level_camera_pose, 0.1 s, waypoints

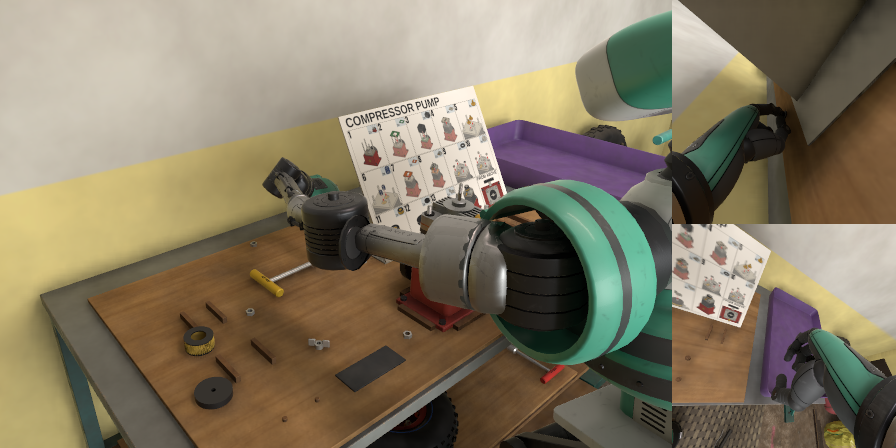R 600 294 1054, -1 100 0, -33 0 94, 12, tips 17 28 107, 18 66 108, 6 43 74, -10 41 66, -21 38 59. L -27 568 1138, -7 89 45, -78 23 -58, 0, tips 33 -78 95, 29 -110 121, 5 -40 64, -10 -37 59, -22 -37 54. Base. Camera 578, 0 46 89, 100 -1 0
R650573513499600500467500594012t500500500i500500500m500500500r500500500l500500500 L493642534493589545422523442000t500500500i500500500m500500500r500500500l500500500 B500500500

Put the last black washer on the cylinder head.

Rt499499500r500500499 L483642527492589545422522441000i501503501r500500501l500501500 B500499500
